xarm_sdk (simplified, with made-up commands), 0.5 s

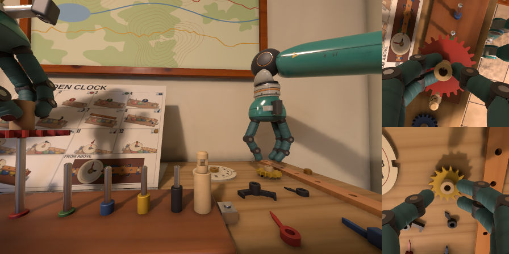R 514 -223 58, 1 0 -100, -1 -100 0, 27, tips 0 -22 146, 12 21 147, -12 22 147. L 373 202 150, 11 -33 -94, -98 -20 -4, 9, tips 0 14 145, 12 -12 146, -12 -14 146. Base. Camera 197 -6 123, 100 -6 2, -6 -100 0
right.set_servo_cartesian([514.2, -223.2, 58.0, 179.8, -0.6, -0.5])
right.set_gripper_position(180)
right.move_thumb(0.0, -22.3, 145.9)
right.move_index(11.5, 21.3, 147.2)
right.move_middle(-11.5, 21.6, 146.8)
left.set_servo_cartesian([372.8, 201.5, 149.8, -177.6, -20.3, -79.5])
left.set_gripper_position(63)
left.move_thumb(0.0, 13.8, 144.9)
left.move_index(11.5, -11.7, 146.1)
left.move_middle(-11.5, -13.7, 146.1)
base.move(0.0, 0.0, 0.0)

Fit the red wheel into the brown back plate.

right.set_servo_cartesian([514.2, -223.3, 58.0, 179.8, -0.6, -0.5])
right.set_gripper_position(178)
right.move_thumb(0.0, -22.4, 145.9)
right.move_index(11.5, 21.4, 147.2)
right.move_middle(-11.5, 21.7, 146.7)
left.set_servo_cartesian([373.0, 201.7, 138.6, -177.5, -20.3, -79.5])
left.set_gripper_position(0)
left.move_thumb(0.0, 5.0, 141.1)
left.move_index(11.5, -4.4, 143.2)
left.move_middle(-11.5, -7.5, 144.2)
